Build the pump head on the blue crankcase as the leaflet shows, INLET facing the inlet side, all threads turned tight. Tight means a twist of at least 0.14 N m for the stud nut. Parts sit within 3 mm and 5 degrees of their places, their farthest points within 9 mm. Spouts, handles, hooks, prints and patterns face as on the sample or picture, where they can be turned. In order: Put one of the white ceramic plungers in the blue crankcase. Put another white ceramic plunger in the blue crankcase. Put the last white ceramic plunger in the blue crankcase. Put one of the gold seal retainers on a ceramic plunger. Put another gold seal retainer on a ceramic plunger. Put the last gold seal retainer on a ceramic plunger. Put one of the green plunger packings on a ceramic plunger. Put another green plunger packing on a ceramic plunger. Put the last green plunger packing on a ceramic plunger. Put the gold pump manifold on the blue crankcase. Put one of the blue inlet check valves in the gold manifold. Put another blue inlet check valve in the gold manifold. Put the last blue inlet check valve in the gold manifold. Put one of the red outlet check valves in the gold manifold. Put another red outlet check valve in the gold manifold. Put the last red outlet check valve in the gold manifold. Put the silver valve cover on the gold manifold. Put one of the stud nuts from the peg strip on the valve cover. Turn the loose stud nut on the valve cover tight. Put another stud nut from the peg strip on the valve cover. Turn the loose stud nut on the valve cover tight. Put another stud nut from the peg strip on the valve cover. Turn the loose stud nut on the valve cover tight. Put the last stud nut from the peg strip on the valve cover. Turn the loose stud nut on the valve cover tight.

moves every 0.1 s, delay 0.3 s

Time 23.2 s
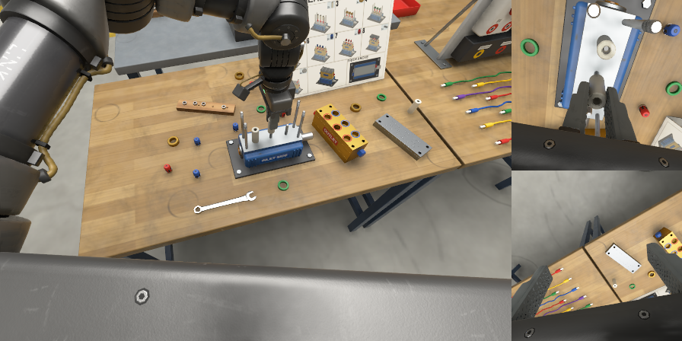C560 R630544304499600500400499505110e625475241 L509621353500600500474500597018e458528328 E503560

L499506499
L499506499
L499506500
L499506500
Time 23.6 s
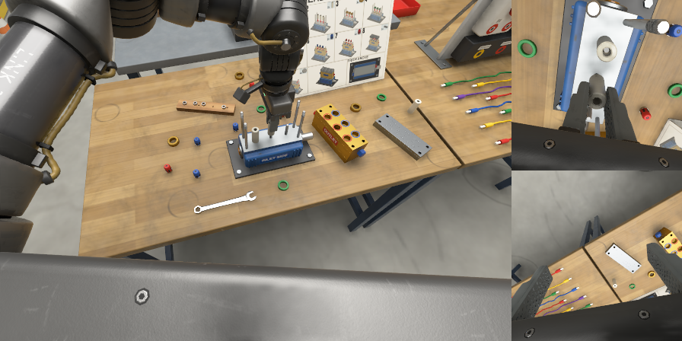C560 R630544304499600500400499505110e626475241 L509624353500600500474500597018e458529328 E503560

L500506500
L500506500
L500506500
L499505500
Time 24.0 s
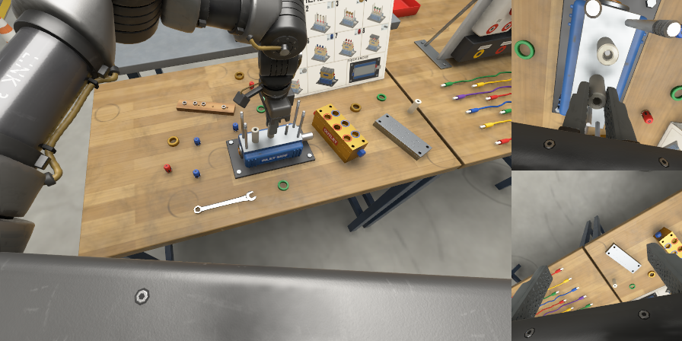C560 R630544304499600500400499505110e625475241 L509626352500600500474500597018e458531328 E503560

L499505500
L500500500
hold
hold
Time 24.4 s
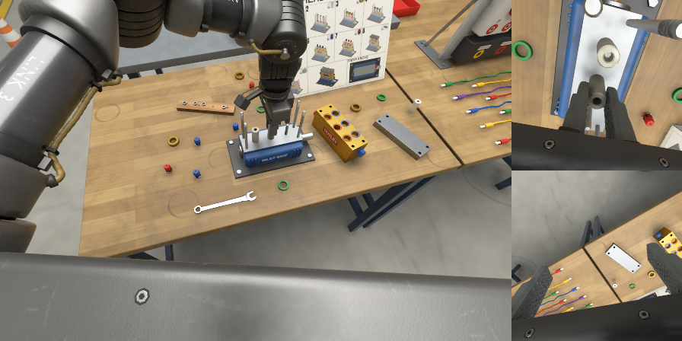C560 R630544304499600500400499505110e626475242 L509628353500600500474500597018e459533329 E503560

hold
hold
hold
L499500500500500500511
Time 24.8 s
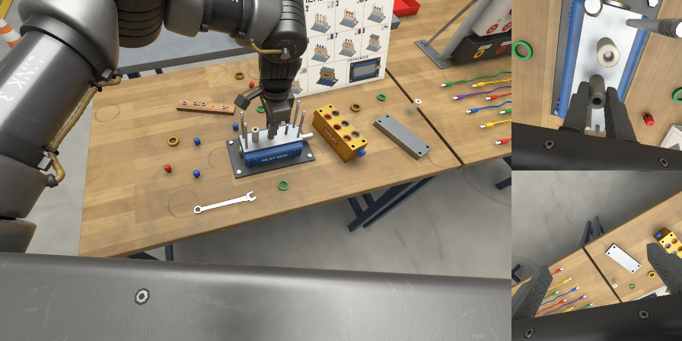C560 R630544304499600500400499505110e626475241 L509628352500600500474500597018e459532328 E503560

hold
hold
hold
L500497499
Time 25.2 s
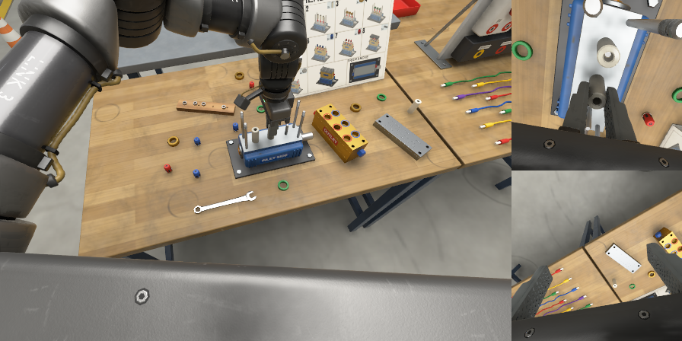C560 R630544304499600500400499505110e625475241 L509628353500600500474500597019e459532328 E503560

L500491499
L500481500
L500469500
L498462499
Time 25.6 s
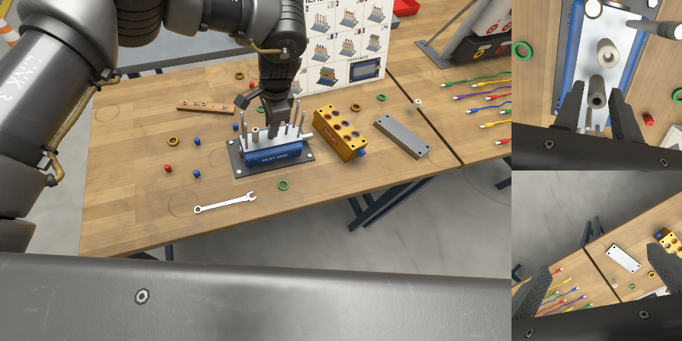C560 R630544304499600500400499505110e626475241 L509627352500600500474500597029e459532328 E503560

L492462497
L482467495
L468472490e463474499
L455478486500499500500e450476499
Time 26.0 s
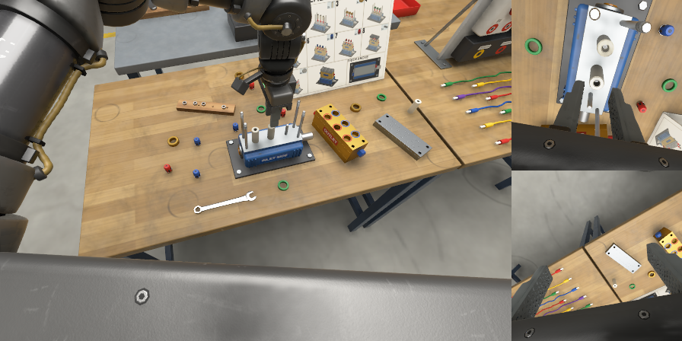C560 R630544304499600500400499505110e625475241 L509615352500600500474500597029e457525327 E503560

L445483483500498500500
L439489481500498500519
L437495480499498500500
L437499481e436496490
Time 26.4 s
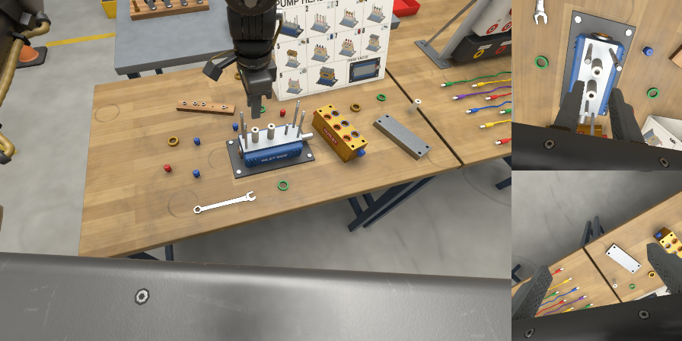C560 R630544304499600500400499505110e625475241 L495604348500600501473499596029e443515327 E503560

L437502481499498500500e439498486
L438505480e440501483
L438507480500498500500e441505480
L439509481500498500500e443508477
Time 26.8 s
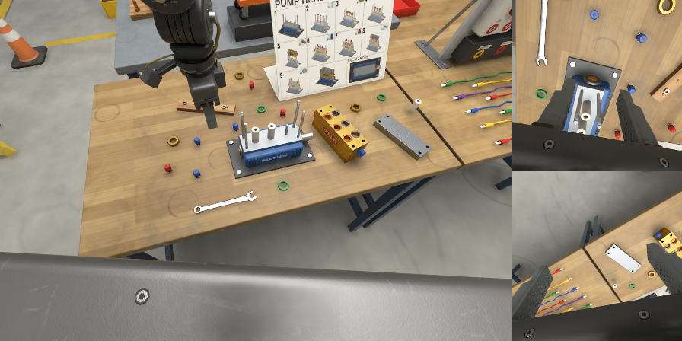C560 R630544304499600500400499505110e626475241 L470602340501600501471499596048e417512324 E503560

L439512481e445511474
L442515482499499501500
L448516484500498501500
L456518486
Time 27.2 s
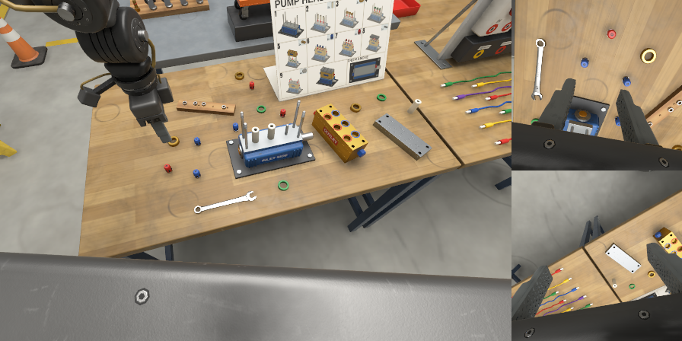C560 R630544304499600500400499505110e626475241 L444605332501600501468500595048e392513316 E503560

L464519488
L473519491
L484517496
L493513498500499500500
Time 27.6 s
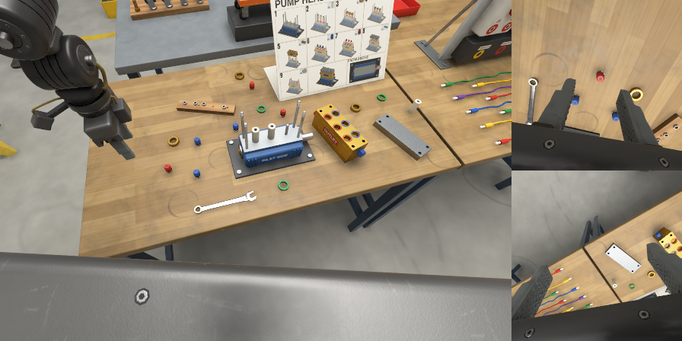C560 R630543304499600500400499505110e626475241 L424612326500600501467499594048e373520305 E503560

hold
L500501500
hold
hold
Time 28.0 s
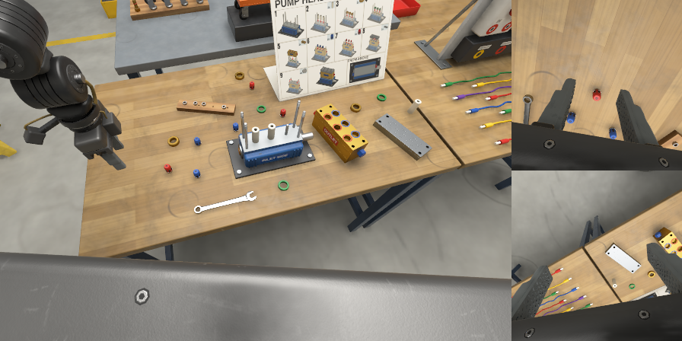C560 R630544304499600500400499505110e626475241 L418618324501600501466500594048e367526301 E503560

B500500504
B500500516
B500500528
R498499501 B500500531
B500500521
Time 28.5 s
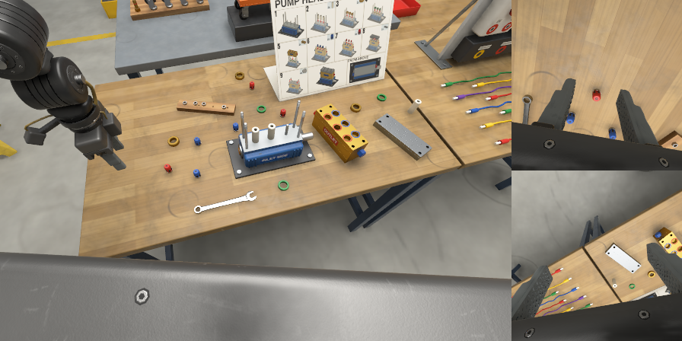C560 R630544304499600500400499505110e626475241 L418618324500600501466499594048e366526301 E503560

R500500499 B504500505
B515500492
R504502500 B530500483
B543499477
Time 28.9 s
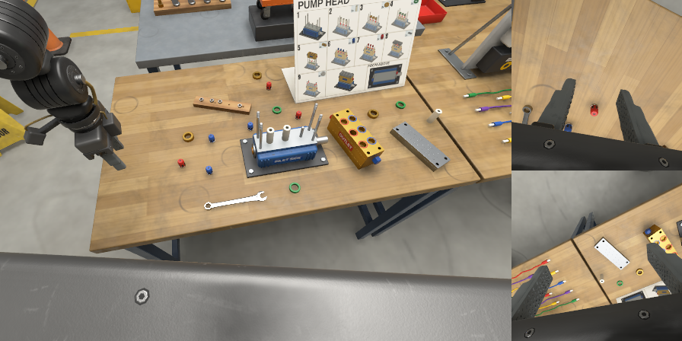C560 R630543305499600500400499505110e626475241 L418619324501600501466500594048e367526301 E503560

B552499473
L500502505 B558498471
R500500500 B559498471
B556498472
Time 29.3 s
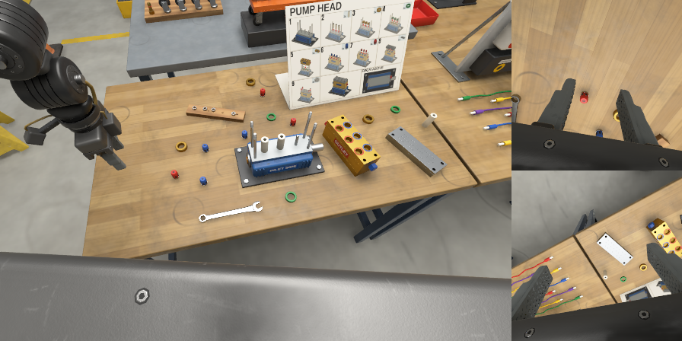C560 R630543305499600501400499505110e625475243 L418618324500600501466499594048e366526303 E503560

L501499498 B547499478
B538499481
R498499499 L498500498500500500500 B524500488
hold
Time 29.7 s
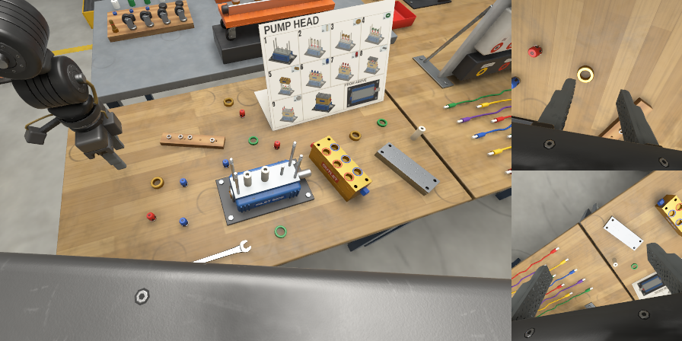C561 R630544304499600500400499505110e626475240 L418618324500600500466500594048e367526301 E503560

hold
L500498495
hold
hold
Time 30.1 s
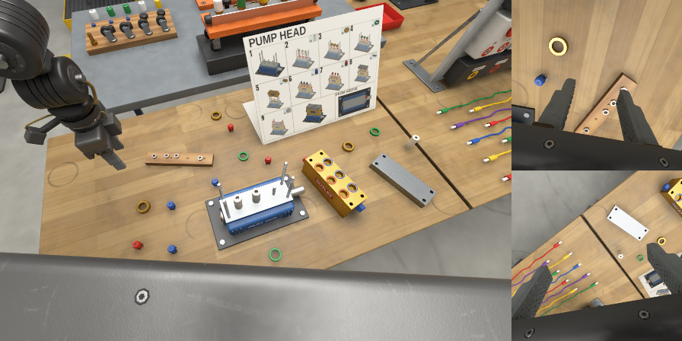C561 R630544304499600499400499505110e625475240 L418619323500600500466500594048e366526300 E503560

hold
hold
hold
hold
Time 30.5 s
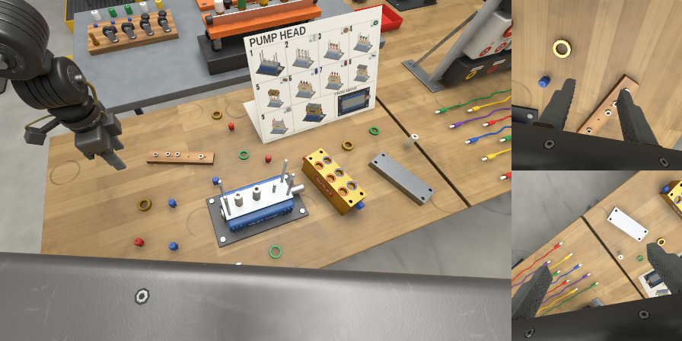C560 R630544305499600500400499505110e626475242 L418618324500600501466500594048e367526302 E503560

hold
hold
hold
R500500499
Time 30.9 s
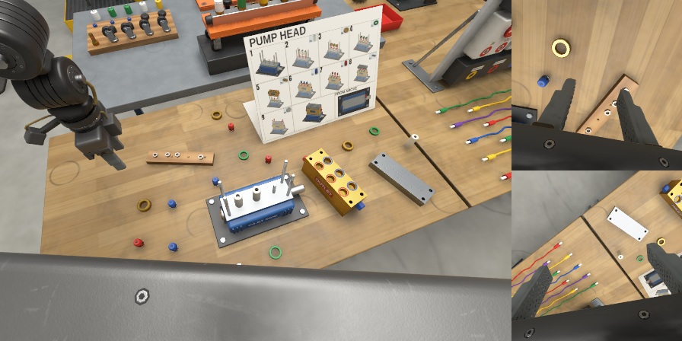C560 R630544305499600500400499505110e626475242 L418618324500600501466500594048e367526302 E503560

R501501497501499501500
R503502494501498503500
R504504492502496505500
R505506490502495506500e510508484
